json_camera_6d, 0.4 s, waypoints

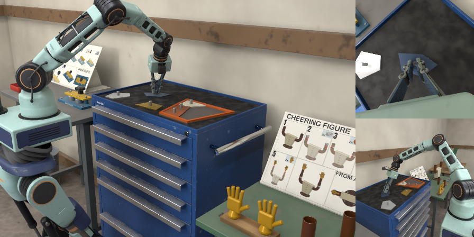R -102 -141 1841, -14 71 69, 95 -10 30, 12. Base. Camera 501, 0 -95 -33
{"arm": {"position": [-0.102, -0.141, 1.841], "rotation": [-0.283, -0.692, 0.664, 0.949, -0.103, 0.296], "gripper": 0.012}, "base": [0.000, 0.000, 0.000]}

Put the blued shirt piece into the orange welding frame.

{"arm": {"position": [-0.098, -0.167, 1.825], "rotation": [-0.224, -0.697, 0.682, 0.969, -0.081, 0.235], "gripper": 0.000}, "base": [0.000, 0.000, 0.000]}
